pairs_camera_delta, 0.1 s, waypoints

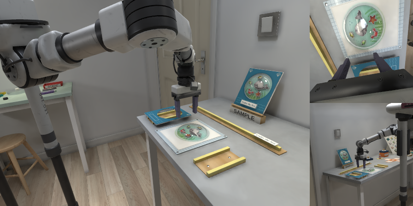R 133 39 746, 8 94 34, -92 20 -35, 70. Base. Camera 357, -8 -94 -34

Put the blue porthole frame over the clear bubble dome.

position x=-3 y=-16 z=+47 rotation rx=-0.5 ry=+0.1 rz=-0.2 grip=-40 | base forward=-1 left=+0 turn_left=+0.0
